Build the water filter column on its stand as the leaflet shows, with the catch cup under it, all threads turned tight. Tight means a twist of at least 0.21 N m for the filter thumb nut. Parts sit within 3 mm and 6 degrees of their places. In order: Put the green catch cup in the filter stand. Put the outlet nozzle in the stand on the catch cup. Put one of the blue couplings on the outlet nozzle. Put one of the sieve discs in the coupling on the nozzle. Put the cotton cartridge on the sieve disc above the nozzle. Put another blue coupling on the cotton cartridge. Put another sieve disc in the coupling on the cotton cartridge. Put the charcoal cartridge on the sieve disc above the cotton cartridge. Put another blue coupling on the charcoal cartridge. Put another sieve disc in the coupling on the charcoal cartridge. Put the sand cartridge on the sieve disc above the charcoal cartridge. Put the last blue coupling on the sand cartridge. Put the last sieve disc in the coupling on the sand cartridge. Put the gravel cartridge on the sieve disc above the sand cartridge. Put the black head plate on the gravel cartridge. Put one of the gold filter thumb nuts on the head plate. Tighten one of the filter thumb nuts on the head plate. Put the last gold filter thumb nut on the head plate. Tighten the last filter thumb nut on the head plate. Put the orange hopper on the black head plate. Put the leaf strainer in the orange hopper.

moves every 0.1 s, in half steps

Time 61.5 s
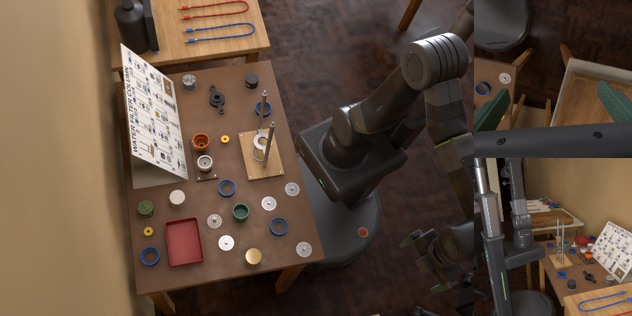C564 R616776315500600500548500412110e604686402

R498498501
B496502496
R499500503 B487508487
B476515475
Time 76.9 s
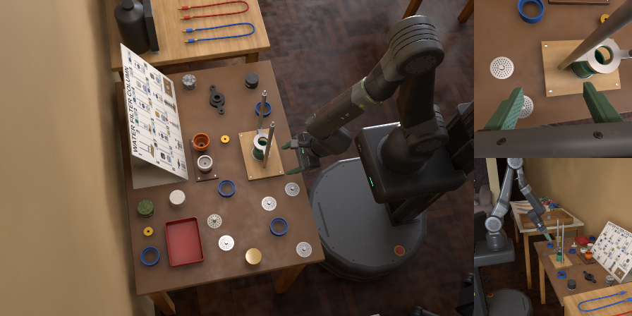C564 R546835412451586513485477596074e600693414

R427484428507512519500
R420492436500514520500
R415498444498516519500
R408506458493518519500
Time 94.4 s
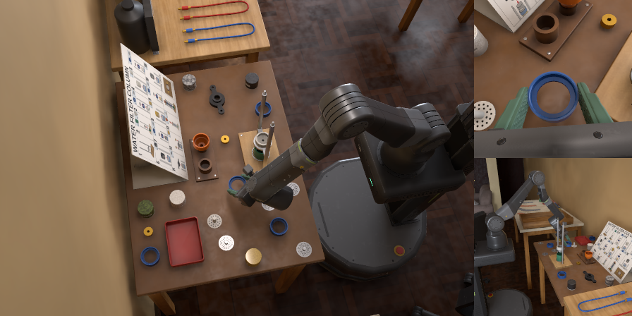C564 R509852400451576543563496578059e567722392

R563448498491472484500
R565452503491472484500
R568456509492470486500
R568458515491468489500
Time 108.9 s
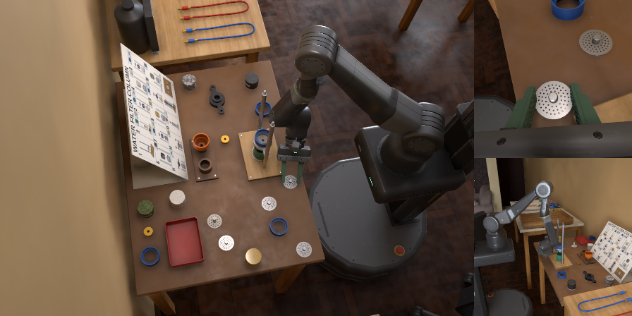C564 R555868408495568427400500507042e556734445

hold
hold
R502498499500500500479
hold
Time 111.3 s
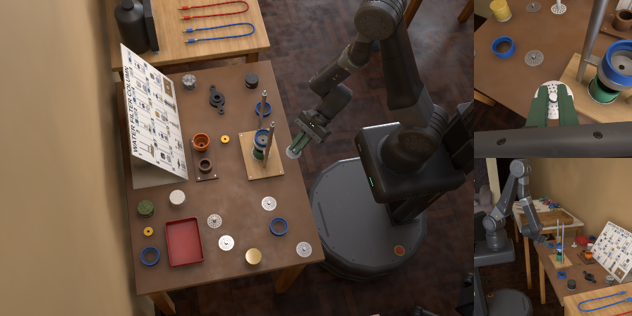C564 R553837425445568452434500575011e589704451

R487472534501536502500
R484474536500536500500
R481478535500536500500
R477484532500534500500
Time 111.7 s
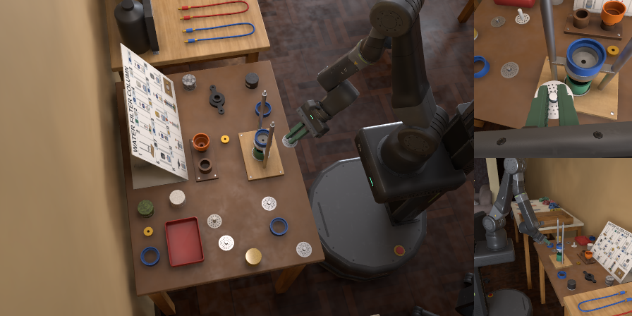C564 R549832432434568468457500590011e597699449

R477486531500534500500
R477490526500530500500
R480492523500526500500
R485494516500520500500
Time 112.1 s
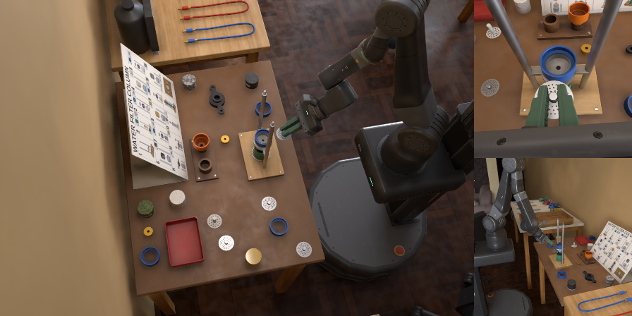C564 R544831438429568483477501597011e599697448

R491496509501512502500
hold
R500500500500502500500
hold
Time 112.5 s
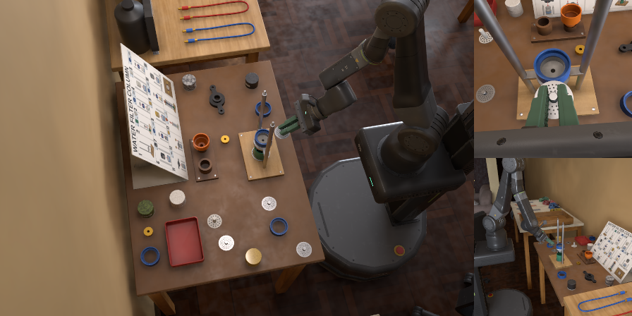C564 R543831439428568486481500598011e599697447

hold
R487498495
R471498494
R456498491
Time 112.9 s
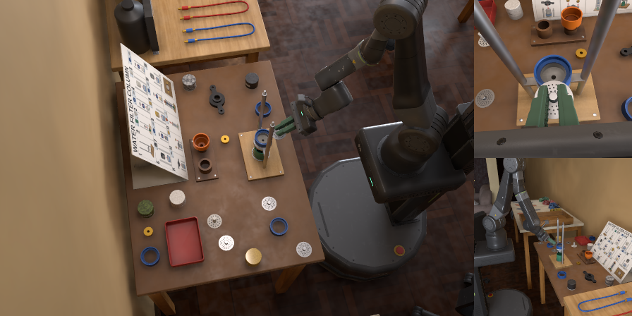C564 R539831438428568486481500598011e598697446

R449500490
R451500489
R461502492
R475504494
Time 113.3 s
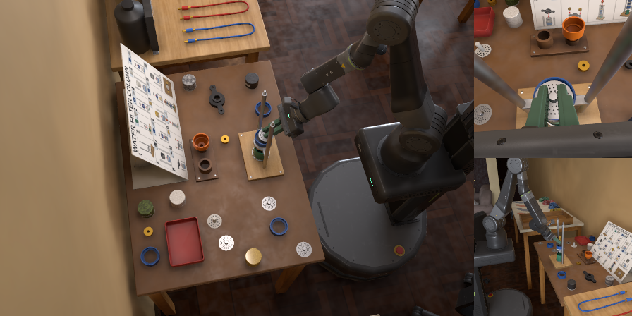C564 R529831436428568486481500598011e593699443

R489506496
R497508499
R500510500
R500514500
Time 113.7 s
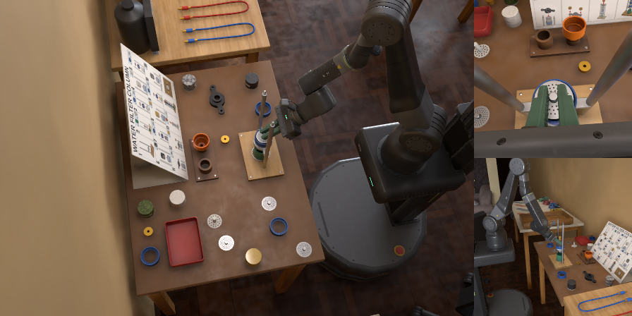C564 R528833436428568486481500598011e591701444

R502514499
R502510499
R502506499
R501502497
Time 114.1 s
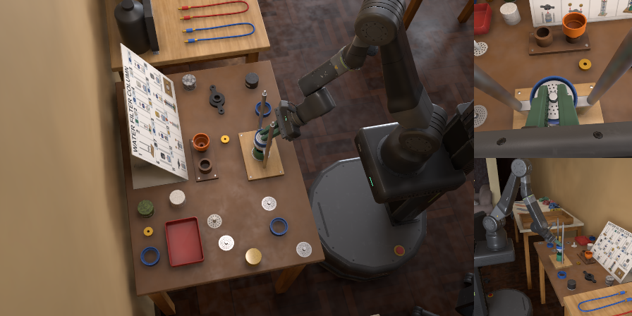C564 R528836436428568486481500598011e588703446

hold
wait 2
R502500499502500499510
hold
hold
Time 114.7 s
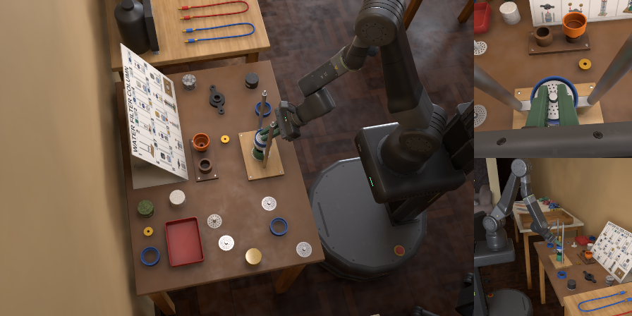C564 R528836436428568487481499598011e588703445

hold
hold
hold
R506494499
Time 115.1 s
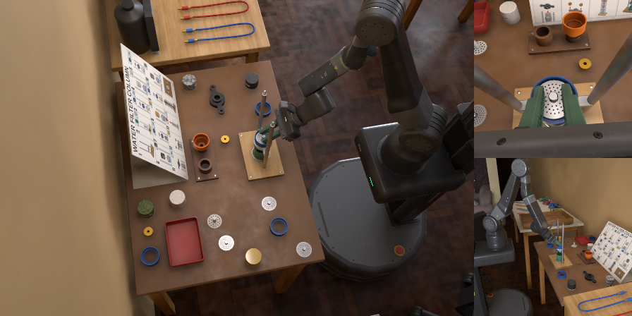C564 R528836436428569487481499598021e588703445

R516484501
R527474501
R535470499
R538470487499496498505
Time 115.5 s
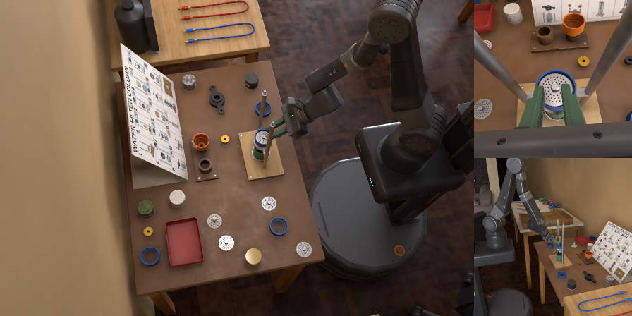C564 R534830436428568486481500598021e594699444

R538472463500494496500
R540478438503492492525
R542484419503490488500
R537492413505492487540
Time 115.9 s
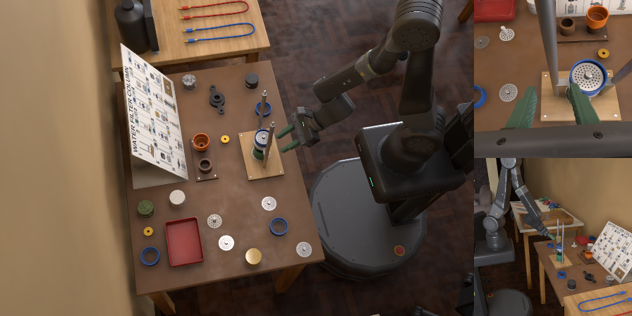C564 R542826422434574483475499597052e604692433

R526498413509494487521
R503506420509496487513
R476512429508500490500
R451518441508506494500
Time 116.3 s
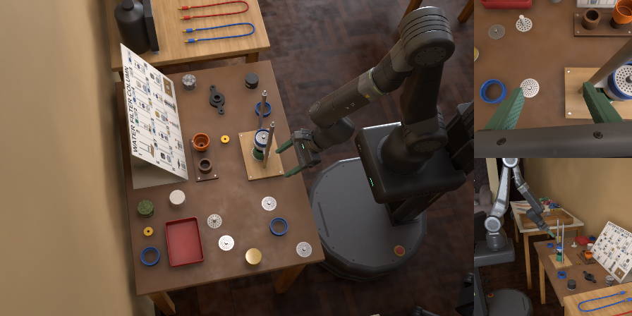C564 R541828406441580488474495596074e606691421

R431520450505510497500
R418522456504512500500
R414524462503512503500
R412524466502514504500
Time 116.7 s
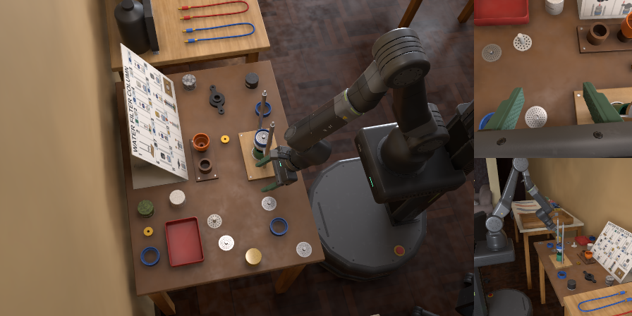C564 R523833396440580496482491598074e593697412

R410522471502516504500
R408524476501516506500
R408526481499514507500
R408526483499516507500
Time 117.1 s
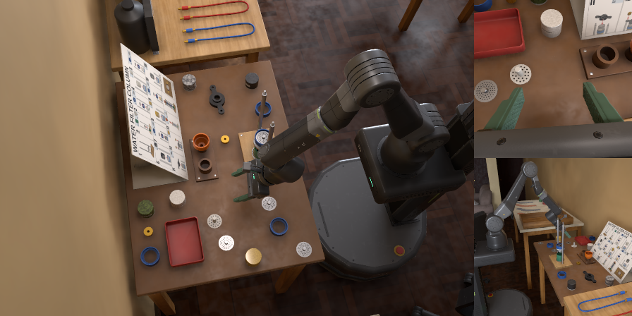C564 R503840391437578504495491599074e579707405

R408528487497516508500
R407528490498516510500
R407528494498518510500
R406528497496518511500
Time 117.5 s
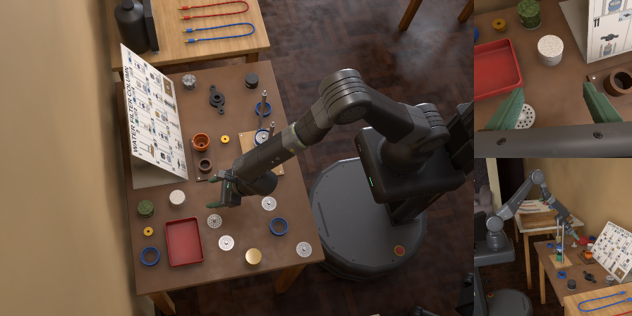C564 R482846388434574511508493599074e567719401

R404528502494518511500
R411526508494518511500
R422520512494516511500
R437514511495512509500
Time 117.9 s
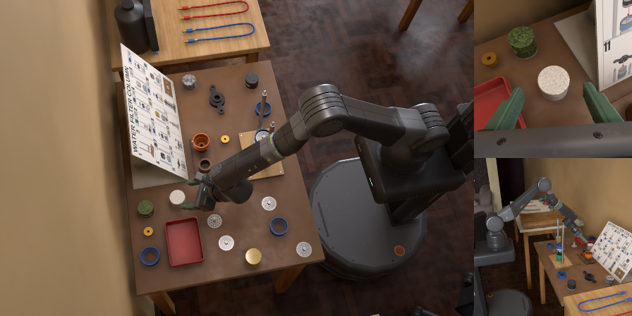C564 R464852390430570517521498598074e557732399

R456508509496508506500
R477502506498504505500
hold
R501498502
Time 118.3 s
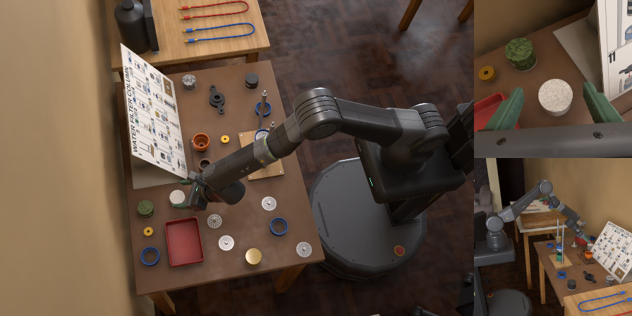C564 R459853390429568518524500597074e554737400

R501498502500500500500
hold
hold
R498508501
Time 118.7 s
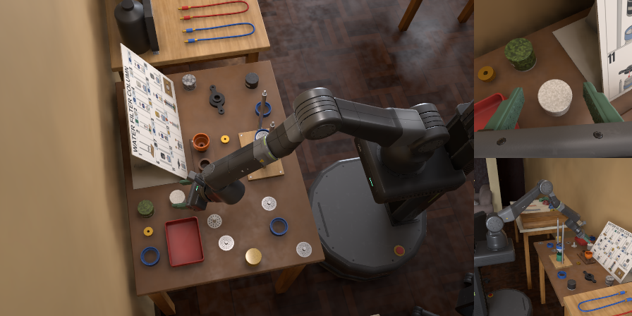C564 R459853391429568518524500597074e554737400

R495520503
R489534505
R489542505
R491542504
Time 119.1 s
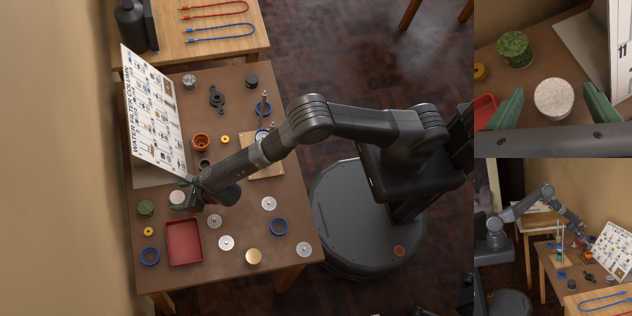C564 R456861391429568518524500597074e550743399

R497536503
R501524502
R502516499
hold
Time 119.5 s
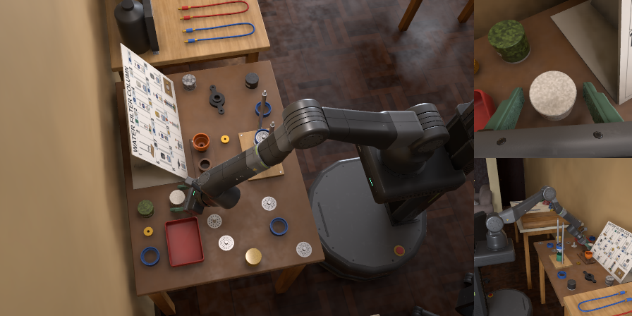C564 R456867392429568518524500597074e548748399

R503502501
hold
R503500501500500500466
hold
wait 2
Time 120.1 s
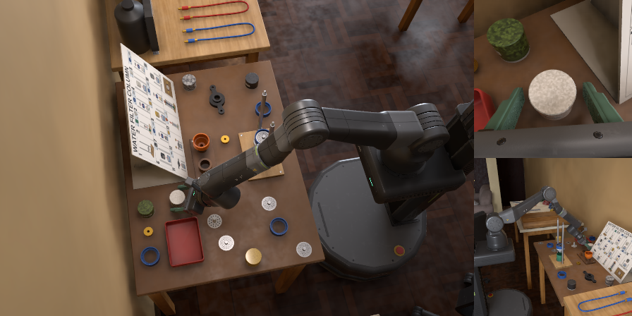C564 R456867392429568518524500597064e548748399

hold
hold
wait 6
R503482501
R506468499
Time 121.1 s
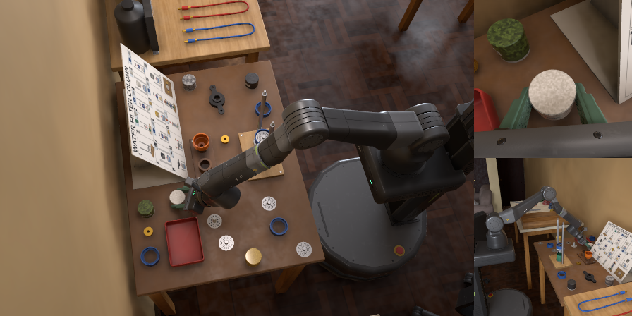C564 R456866392429568518524500597050e548747399

R522458494503496497500
R542454487505490491500
R566450485506486489500
R584448486505484487500
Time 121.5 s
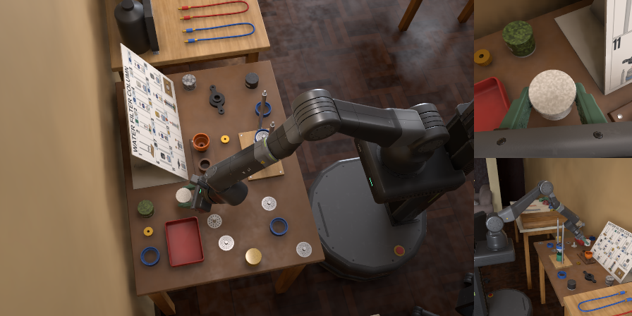C564 R465856390432571516518495598050e554736399

R592448491507482486500
R595450496507482486500
R595452500505482487500
R596452507504482489500
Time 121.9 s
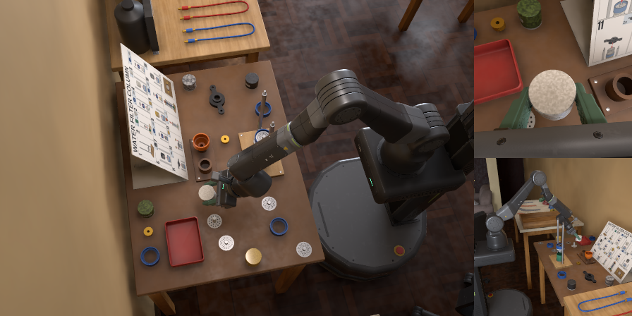C564 R484845388437577510504490599050e566719402

R596454513503482492500
R596456518503484492500
R596458522502484495500
R595460525503484497500
